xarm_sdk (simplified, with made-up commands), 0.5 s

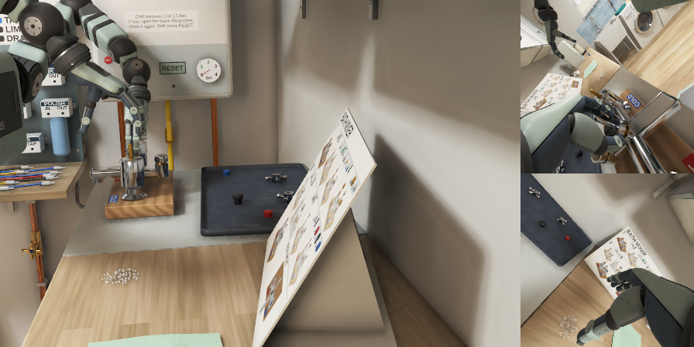R 401 -209 249, 0 0 -100, 100 0 0, 81, tips 13 -10 103, 18 89 104, 3 90 105, -11 90 102. L 347 174 130, -3 -7 -100, -21 98 -6, 31, tips 12 -18 104, 20 -61 105, 5 -62 105, -8 -34 56. Base. Camera 663 -1212 433, -1 97 -26, 100 0 -2
right.set_servo_cartesian([401.4, -208.7, 248.9, -179.9, 0.1, 90.0])
right.set_gripper_position(850)
right.move_thumb(12.5, -10.3, 103.3)
right.move_index(17.7, 89.0, 104.3)
right.move_middle(3.3, 89.6, 105.3)
right.move_ring(-10.5, 89.9, 102.2)
left.set_servo_cartesian([347.1, 174.5, 130.2, -176.6, -2.7, -168.3])
left.set_gripper_position(327)
left.move_thumb(11.9, -18.0, 104.4)
left.move_index(20.3, -61.4, 105.3)
left.move_middle(5.2, -61.8, 105.4)
left.move_ring(-8.3, -33.6, 55.6)
base.move(0.0, 0.0, 0.0)

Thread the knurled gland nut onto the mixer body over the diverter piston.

right.set_servo_cartesian([402.9, -209.5, 248.1, -180.0, 0.0, 90.0])
left.set_servo_cartesian([348.7, 174.0, 129.3, -176.2, 0.8, -215.7])
left.set_gripper_position(149)
left.move_thumb(13.2, -29.6, 102.4)
left.move_index(19.1, -56.0, 104.4)
left.move_middle(5.1, -56.5, 103.5)
left.move_ring(-8.3, -33.6, 52.6)
base.move(-0.1, 0.0, 0.0)
